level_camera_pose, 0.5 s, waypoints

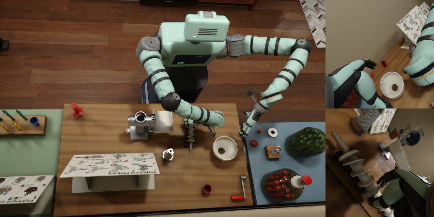R 326 1373 492, 1 97 24, -100 0 6, 39, tips 13 14 105, 18 65 106, 4 66 105. L 525 1143 417, -24 97 7, 29 0 96, 81, tips 12 26 94, 18 -104 94, 4 -104 96. Base. Camera 2173, 11 92 38, 99 -12 0
R582843373501597524400500506039t500500500i500500500m500500500 L631786354476597507529500596081t500500500i500500500m500500500 B500500500

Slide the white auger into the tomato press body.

R582843373501597524400500506022t500508500i500488500m500490500 Li500501500
